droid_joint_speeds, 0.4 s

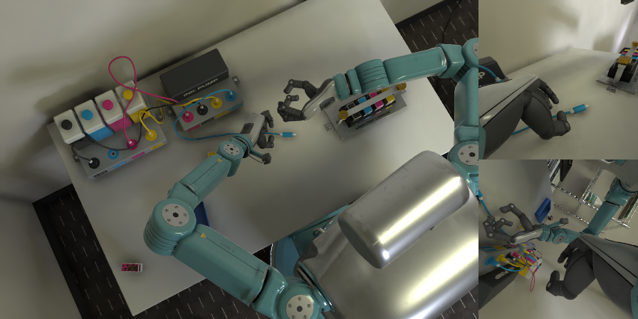R joints 69 52 -63 130 -110 26 106, 479 -31 225, 82 49 -29, -51 86 0, 11, tips 17 29 106, 18 65 108, 7 44 74. L joints 109 27 -134 106 6 -3 133, 446 -1 27, -33 -47 -82, -81 59 0, 10, tips 17 -29 106, 17 -65 108, 7 -43 74. Torso joints 258. Base. Camera 227 271 1407, 15 -11 -98, -59 -81 0

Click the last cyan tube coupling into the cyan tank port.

[0.00, 0.00, 0.00, 0.00, 0.00, 0.00, 0.00, 0.88, 0.000, 0.000, 0.000, 0.000, 0.000, 0.000, 0.000, 0.000, 0.000, -0.02, -0.04, 0.02, 0.03, 0.02, -0.07, 0.00, 0.89, 0.000, 0.000, 0.000, 0.000, 0.000, 0.000, 0.000, 0.000, 0.000, 0.000, 0.000, 0.000, 0.000]
